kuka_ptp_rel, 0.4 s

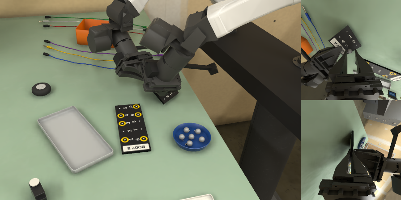R joints 12 53 73 50 30 -6, 450 -68 35, -15 85 -50, -25 46 85, 5. L joints 32 40 83 29 75 35, 454 -24 39, 25 -46 -85, 8 89 -46, 24. Camera 777 644 563, -32 -73 -60, -93 38 3

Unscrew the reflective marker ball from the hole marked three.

R: GRIP(0.0)
L: PTP_REL {A1 4.25, A2 0.24, A3 -2.24, A4 1.33, A5 1.80, A6 -44.46}
